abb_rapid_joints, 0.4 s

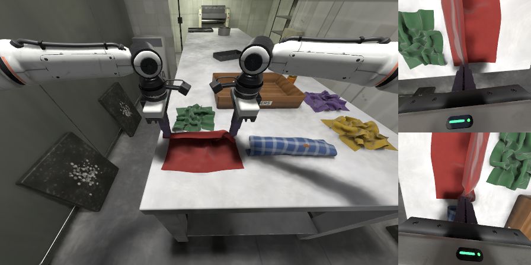R joints 106 31 -100 95 97 -85 -27, 500 -126 87, 12 -1 -99, 99 1 12, 2. L joints 108 29 -104 94 99 -81 -26, 503 119 78, 11 0 -99, -99 -1 -11, 2. Torso joints 397. Base. Head 0 45. Camera 151 0 429, 71 0 -71, 0 -100 0
T_ROB_R: MoveAbsJ [105.7,30.7,-99.5,95.3,97.0,-84.9,-26.7], vmax, fine, tool0;
T_ROB_R: g_MoveTo 1.6;
T_ROB_L: MoveAbsJ [107.5,29.0,-103.8,94.2,99.1,-81.1,-26.2], vmax, fine, tool0;
T_ROB_L: g_MoveTo 2.0;
Set_torso [396.9];
Set_base [0.0,0.0,0.0];
Set_head [-0.1,44.9];

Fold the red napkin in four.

T_ROB_R: MoveAbsJ [104.3,32.6,-99.7,99.6,97.3,-84.8,-24.4], vmax, fine, tool0;
T_ROB_R: g_MoveTo 0.0;
T_ROB_L: MoveAbsJ [106.5,29.7,-103.8,97.6,99.6,-81.2,-23.6], vmax, fine, tool0;
T_ROB_L: g_MoveTo 0.0;
Set_head [-0.2,44.9];
